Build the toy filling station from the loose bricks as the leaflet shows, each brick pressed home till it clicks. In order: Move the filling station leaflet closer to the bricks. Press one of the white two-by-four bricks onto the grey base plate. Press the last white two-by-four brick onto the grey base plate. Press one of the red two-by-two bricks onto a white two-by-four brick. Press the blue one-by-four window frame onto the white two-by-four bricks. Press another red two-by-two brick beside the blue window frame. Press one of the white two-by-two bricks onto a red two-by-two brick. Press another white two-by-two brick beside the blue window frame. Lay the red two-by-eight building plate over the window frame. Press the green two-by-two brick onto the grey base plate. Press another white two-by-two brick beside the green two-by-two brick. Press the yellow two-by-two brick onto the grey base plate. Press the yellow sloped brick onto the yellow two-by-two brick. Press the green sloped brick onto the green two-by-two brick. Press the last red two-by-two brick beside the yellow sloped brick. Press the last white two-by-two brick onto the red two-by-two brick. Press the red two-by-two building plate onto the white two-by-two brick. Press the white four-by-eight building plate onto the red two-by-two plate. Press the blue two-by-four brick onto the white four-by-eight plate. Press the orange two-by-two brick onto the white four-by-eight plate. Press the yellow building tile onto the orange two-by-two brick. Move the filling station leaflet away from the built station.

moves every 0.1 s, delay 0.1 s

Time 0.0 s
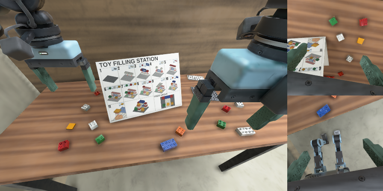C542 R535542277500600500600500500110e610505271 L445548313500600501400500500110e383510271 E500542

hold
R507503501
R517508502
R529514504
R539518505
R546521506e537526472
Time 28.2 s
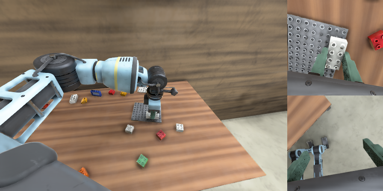C542 R600567248500600500593500464110e634535184 L510605330500600500491500400030e435538321 E521542

L500501500
L501507499500501500500
L501513498501502500500
L501512498
L501507499
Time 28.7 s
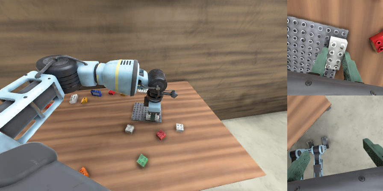C542 R600567248500600500593500464110e634535184 L510608330500600501489501401030e435540322 E521542

hold
hold
L500506500
L499511500499500500500
L499514500
L499518500
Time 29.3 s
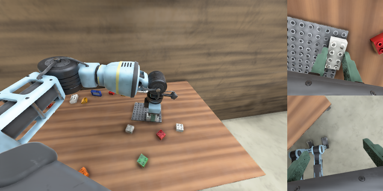C542 R600567249501600500593500464110e634535185 L510609331500600501489501401030e435541322 E521542

L498519500498500501500
L498519500
L498518500
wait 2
L499510500500500500500
L500503500500500500511
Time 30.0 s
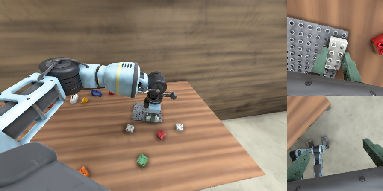C542 R600567249500600500593500464110e634535185 L510610331500600500489500401030e436542322 E521542

L500501500
hold
hold
hold
hold
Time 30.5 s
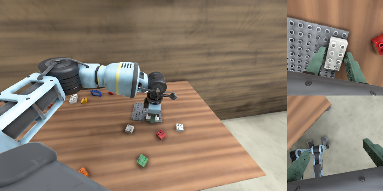C542 R600567248500600500593500464110e634535184 L510610330500600500489500401041e435542322 E521542

L498491501
L492483502500501500512
L476482507500506500500
L459487512500511500500
L449493515500513500500e452495494
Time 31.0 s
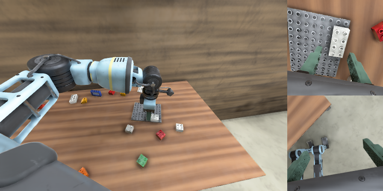C542 R600567248500600500593500464110e634535184 L503604332500600501483501401053e430539322 E521542

L446497516500515500500e452495491
L445499517500516500500
L445500517499515500500
L446500516499515500500
L445499516500516500500
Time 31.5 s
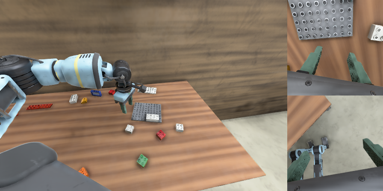C542 R600567248500600500593500464110e634535184 L474603341501600500457501410053e405538316 E521542

L445499516500516500500e462500480
L446500516500515501500e468499481
L446499517500515501500e470501480
L445499517500515500500e471502479
L446499516500516500500e475501480
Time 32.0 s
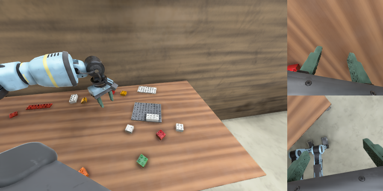C542 R600566248500600500593500464110e634535184 L445602349500600500433501425053e385538306 E521542

L446500516500516500500
L446499517500516500500
L445500516500515500500
L446499516500515500500
L446499516500516501500
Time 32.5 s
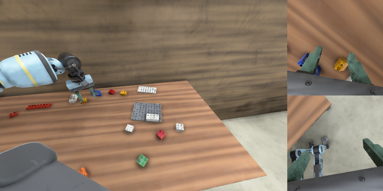C542 R600566248500600500593500464110e634534184 L415601358501600500415501447053e373540296 E521542

L446500516500516501500e494499493
L448502516501515500500e496498496
L457505514501512500500
L468507510500509500500
L484505505500505501500
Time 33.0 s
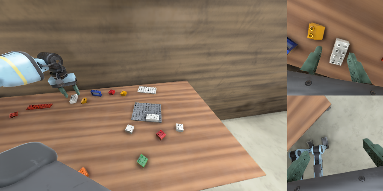C542 R600567248500600500593500464110e634535184 L389603366501600500405501470053e370540292 E521542

hold
hold
L500499500500500500500
hold
hold
